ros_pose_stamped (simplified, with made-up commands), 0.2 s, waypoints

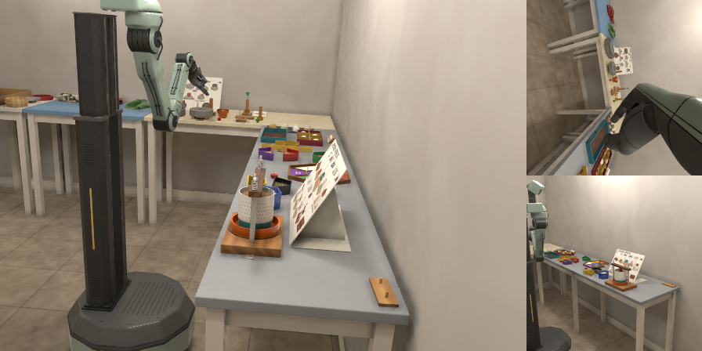R 229 573 316, 59 31 -75, -38 92 9, 14, tips 20 33 149, 20 80 150, 8 52 89, -13 48 80. Base. Camera 675 -1939 632, -4 96 -29, 100 6 5
pose: {position: {x: 0.2292, y: 0.5734, z: 0.3159}, orientation: {x: -0.167, y: 0.919, z: 0.109, w: 0.340}}
gripper: {position: 0.0139}
thumb: {thumb_x: 0.0196, thumb_y: 0.0329, thumb_z: 0.1489}
index: {index_x: 0.0203, index_y: 0.0797, index_z: 0.1501}
middle: {middle_x: 0.0081, middle_y: 0.0521, middle_z: 0.0890}
ring: {ring_x: -0.0133, ring_y: 0.0484, ring_z: 0.0798}
base: {forward: 0.0000, left: 0.0000, turn_left: 0.000}

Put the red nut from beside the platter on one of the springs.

pose: {position: {x: 0.2290, y: 0.5735, z: 0.3161}, orientation: {x: -0.167, y: 0.919, z: 0.109, w: 0.340}}
gripper: {position: 0.0197}
thumb: {thumb_x: 0.0191, thumb_y: 0.0259, thumb_z: 0.1499}
index: {index_x: 0.0203, index_y: 0.0887, index_z: 0.1521}
middle: {middle_x: 0.0076, middle_y: 0.0516, middle_z: 0.0970}
ring: {ring_x: -0.0133, ring_y: 0.0486, ring_z: 0.0790}
